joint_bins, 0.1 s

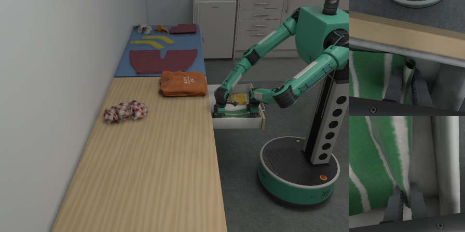R joints 52 1 -77 48 51 -77 56, 636 -8 701, -1 -8 -100, 14 99 -8, 12. L joints 61 19 -112 95 -124 59 -98, 426 16 701, 0 -9 -100, 12 99 -9, 15. Torso joints 716. Base. Camera 1077 1649 1896, -7 -82 -57, -99 10 -3

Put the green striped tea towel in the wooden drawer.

128 127 128 127 128 128 128 19 128 128 128 128 128 130 129 17 128 128 128 128
